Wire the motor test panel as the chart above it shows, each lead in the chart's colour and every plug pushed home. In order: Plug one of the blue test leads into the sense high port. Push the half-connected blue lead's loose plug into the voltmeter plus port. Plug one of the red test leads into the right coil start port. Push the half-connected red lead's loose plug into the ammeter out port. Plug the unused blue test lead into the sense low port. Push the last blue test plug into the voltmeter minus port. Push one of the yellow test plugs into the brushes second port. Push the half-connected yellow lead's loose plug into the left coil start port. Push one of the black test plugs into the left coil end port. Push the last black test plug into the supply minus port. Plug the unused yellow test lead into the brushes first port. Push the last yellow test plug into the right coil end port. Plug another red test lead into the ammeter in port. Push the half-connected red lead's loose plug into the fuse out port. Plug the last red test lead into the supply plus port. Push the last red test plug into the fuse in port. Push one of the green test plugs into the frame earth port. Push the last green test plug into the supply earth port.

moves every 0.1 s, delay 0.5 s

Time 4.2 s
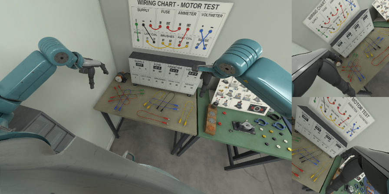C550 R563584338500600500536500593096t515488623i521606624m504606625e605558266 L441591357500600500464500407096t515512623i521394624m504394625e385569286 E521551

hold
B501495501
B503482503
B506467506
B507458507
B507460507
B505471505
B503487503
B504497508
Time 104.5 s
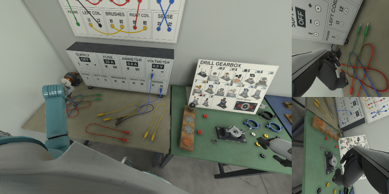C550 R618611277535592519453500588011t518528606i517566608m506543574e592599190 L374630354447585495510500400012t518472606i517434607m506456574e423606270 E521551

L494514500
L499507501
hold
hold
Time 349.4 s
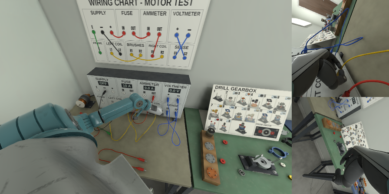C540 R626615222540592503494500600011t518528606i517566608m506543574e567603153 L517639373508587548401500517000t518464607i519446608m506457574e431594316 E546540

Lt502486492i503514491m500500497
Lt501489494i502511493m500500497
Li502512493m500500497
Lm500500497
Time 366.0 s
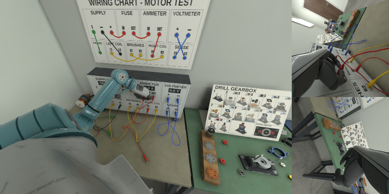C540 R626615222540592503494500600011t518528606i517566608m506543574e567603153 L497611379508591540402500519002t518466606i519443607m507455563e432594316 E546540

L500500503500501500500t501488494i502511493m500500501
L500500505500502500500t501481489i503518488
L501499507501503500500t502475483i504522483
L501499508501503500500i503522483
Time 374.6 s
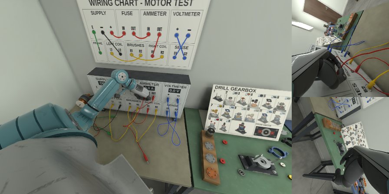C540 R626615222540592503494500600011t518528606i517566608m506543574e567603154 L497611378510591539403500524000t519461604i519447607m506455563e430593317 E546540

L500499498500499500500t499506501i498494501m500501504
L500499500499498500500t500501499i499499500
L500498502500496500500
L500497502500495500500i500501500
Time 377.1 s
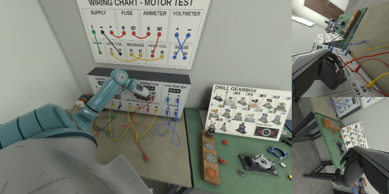C540 R626615222540592503494500600011t518528606i517566608m506543574e567603153 L497610377507592539402500517000t518462605i520447607m506456571e430594315 E546540

Lt502485492i503515490m500500497
Lt502482489i504517488m500500497
Lt502480487i504519485m500500497
Lt503477485i505521483m500499498
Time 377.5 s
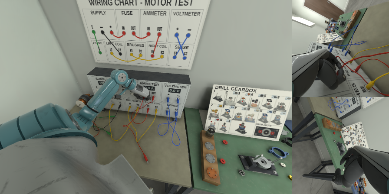C540 R626615222540592503494500600011t518528606i517566608m506543574e567603153 L497610377507592539402500517000t518462605i519448608m507456568e430594315 E546540

L500500501t504475483i506523481
L500500502t504474481i506524479
L500500503
L501500506500501500500
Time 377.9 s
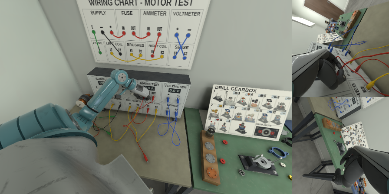C540 R626615222540592503494500600011t518528606i517566608m506543574e567603153 L497610377507592539402500517000t518462606i519448608m507456563e430594315 E546540

L501500508500503500500
L501499510501503500500
L501499512501503500500
L501499514501502500500
L501499516501502500500
L501499517501502500500
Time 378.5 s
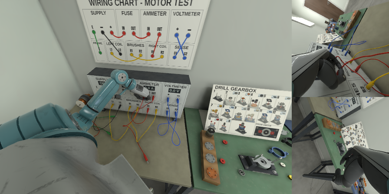C540 R626615222540592503494500600011t518528606i517566608m506543574e567603154 L497610378508592539402500519000t518462605i519448608m507455563e430593317 E546540

L501498520501502500500
L501502504500500500500t502476484i506524481
L501502503
hold
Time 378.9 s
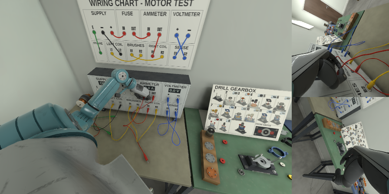C540 R626615222540592503494500600011t518528606i517566608m506543574e567603154 L497611379509592538403500524000t520462605i519448608m507455563e431592319 E546540

hold
hold
hold
hold
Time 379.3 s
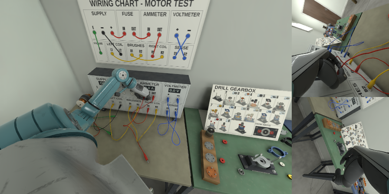C540 R626615222540592503494500600011t518528606i517566608m506543574e567603154 L497611378510592539403500526000t520462605i519448608m507455563e430592318 E546540

L501502506
L501502507499501500500
L501502508
L501502509500501500500
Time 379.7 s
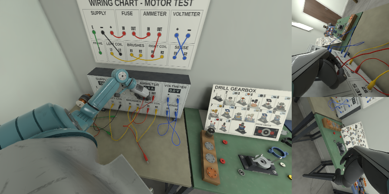C540 R626615222540592503494500600011t518528606i517566608m506543574e567603154 L497611378510592538403500526000t520462605i519448608m507455563e430592318 E546540

L501502510
L501501511500501501500
L501501513
L501501514501501500500
L501501515
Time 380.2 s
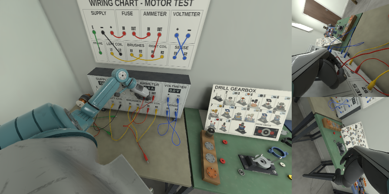C540 R626615222540592503494500600011t518528606i517566608m506543574e567603154 L498611378511592537404501527000t520462604i519448608m507455563e431592319 E546540

L501501516501500500500
L501501517500500500500
L501501518500501500500
L501501519
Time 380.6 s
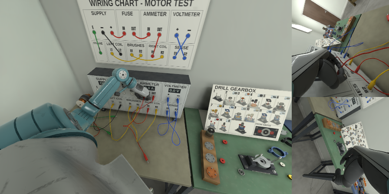C540 R626615222540592503494499600011t518528606i517566608m506543574e567603154 L498611379511593536405500530000t521461604i519448608m507455563e431591320 E546540

L501503504500500500500
L500502504
L500503505499499500500
hold
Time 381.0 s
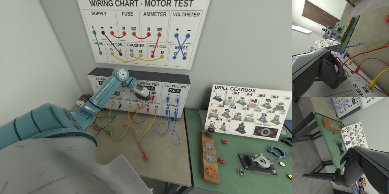C540 R626615222540592503494499600011t518528606i517566608m506543574e567603155 L498611379512593536405500532000t521461604i519448607m507455563e432591321 E546540

hold
hold
hold
L500501505
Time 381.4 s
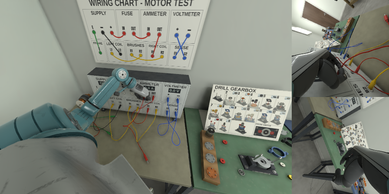C540 R626615222540592503494500600011t518528606i517566608m506543574e567603154 L498611378513592536406500533000t521461604i519448608m507455563e431591319 E546540

L499501506
L498501506501499500500
L498501506
L499501507
L499501508
L499501509
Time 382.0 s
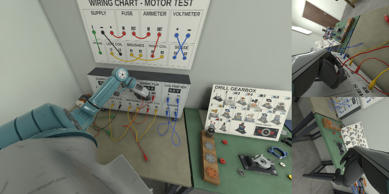C540 R626615222540592503494500600011t518528606i517566608m506543574e567603154 L498611378513592536405500532000t521461604i519448608m507455563e431591320 E546540

L499501511
L499501512
L499501514500499500500
L499501515
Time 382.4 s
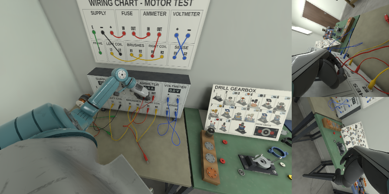C540 R626615222540592503494500600011t518528606i517566608m506543574e567603154 L497611378513592537405500532000t521461604i519448608m507455563e430591320 E546540

L499500516
L499500518
L499501519
L500502504500500500500
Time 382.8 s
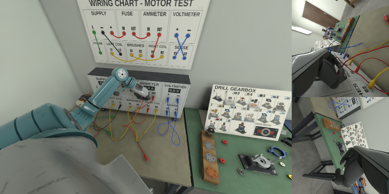C540 R626615222540592503494499600011t518528606i517566608m506543574e567603154 L497611379513592536405500533000t521461604i519448608m507455563e431591321 E546540

L499502503500499500500
hold
hold
hold
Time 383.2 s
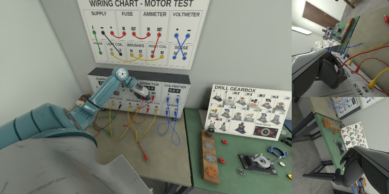C540 R626615222540592503494499600011t518528606i517566608m506543574e567603155 L497611380513593536406500533000t521461604i519448607m507455563e431591322 E546540

hold
L498501503501499500500
L498501502
L498502501
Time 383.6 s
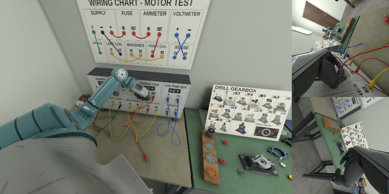C540 R626615222540592503494500600011t518528606i517566608m506543574e567603154 L497611378513592536405500532000t521461605i519448608m507455563e430591320 E546540

L498502500
hold
hold
L499501499
L499501497
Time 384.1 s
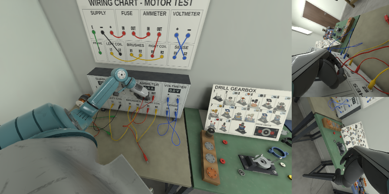C540 R626615222539592503494500600011t518528606i517566608m506543574e567603154 L497611378513592537405500532000t520461605i519448608m507455563e429591319 E546540

hold
Li506524478
hold
hold
hold
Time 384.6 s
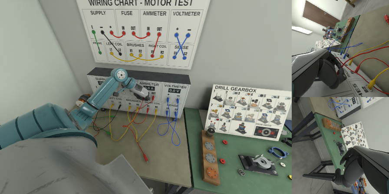C540 R626615222540592503494500600011t518528606i517566608m506543574e567603153 L497611377513592537405500532000t519461605i519448608m507455563e429591318 E546540

L500500500500500500500
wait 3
L500500499t502477484i505523480
L499500498t500487492i503512489m500501504
L499501497t499501500i500496497m500501509
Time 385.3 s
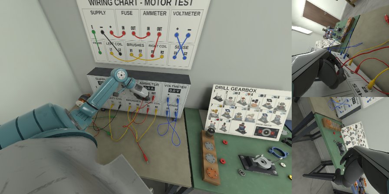C540 R626615222540592503494500600011t518528606i517566608m506543574e567603153 L497611377513592537405500531000t519461605i519448608m507455563e429591318 E546540

Lt498510501i498487499m500500507
Lt499512502i498487500m500500504
Lt499510502m500500502
Lt500503500i500498500m500500504
hold
Li500501500
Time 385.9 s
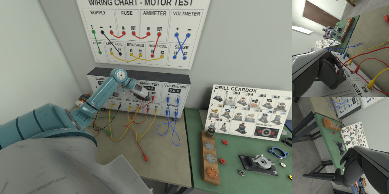C540 R626615222540592503494500600011t518528606i517566608m506543574e567603153 L497611377513592537405500531000t518464605i519442607m507456570e429591317 E546540

L500499500
hold
L500499500
L500498499
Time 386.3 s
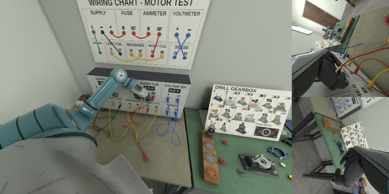C540 R626615222540592503494500600011t518528606i517566608m506543574e567603153 L497611376513592537405500531012t517472606i518434607m507456574e429592317 E546540

L499496496
L497493489501500500500
L495487478504500499500
L495483468507503498500
L495484462509508497500
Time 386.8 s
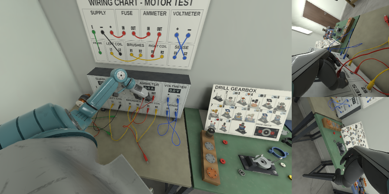C540 R626615222540592503494500600011t518528606i517566608m506543574e567603153 L497611376513592537405500531012t518472606i517434608m507456575e429591318 E546540

L497489462508514496500
L501497467505523497500
L503503472502529499500e497498499
L504507475500532500500
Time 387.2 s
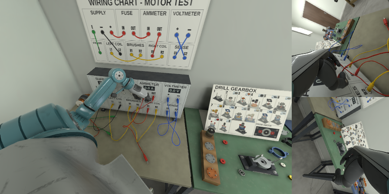C540 R626615222540592503494500600011t518528606i517566608m506543574e567603153 L495606370514590541405500532012t518472606i517434608m507456575e424593312 E546540

L504508476499534500500
L504508476499534500500
L504509476499533500500
L504513476500532500500
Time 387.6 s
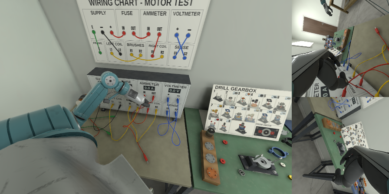C540 R626615222540592503494500600011t518528606i517566608m506543574e567603153 L495602355529585544416500555012t518472606i517434608m507456575e420594306 E546540

L504520478500530500500e504492514
L504531481500527500500e503494510
L502537485499521500500
L501532489500514500500
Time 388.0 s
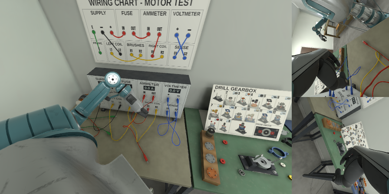C540 R626615222540592503494500600011t518528606i517566608m506543574e567603153 L498606344546585525452500588012t518472606i517434608m507456575e421591312 E546540

L501522493500509500500
L501510497
hold
hold
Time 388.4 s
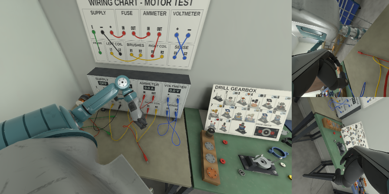C540 R626615222540592503494500600011t518528606i517566608m506543574e567603153 L500616334553585504492500600012t518472606i517434608m507456575e423589315 E546540

hold
hold
B498502497
B492509485
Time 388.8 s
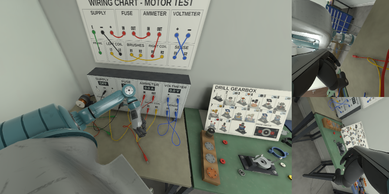C540 R626615222540592503494500600011t518528606i517566608m506543574e567603153 L500624331553585497504501600012t518472606i517434608m507456575e425591315 E546540

B483520467
B476529451
B472534444
B473533447
B478526457
B488514474
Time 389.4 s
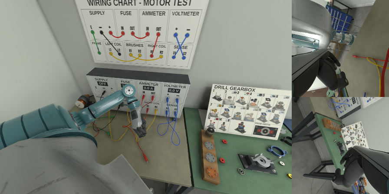C540 R626615222539592503494500600011t518528606i517566608m506543574e563603152 L500624331552585498503501600012t518472606i517434608m507456575e423591316 E546540

hold
hold
hold
hold
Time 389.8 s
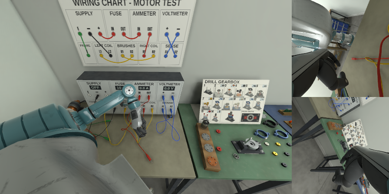C540 R626615222540592503494500600011t518528606i517566608m506543574e565603152 L500624331553585498503501600012t518472606i517434608m507456575e425591316 E546540

hold
hold
hold
L501502491500503500500e497496502
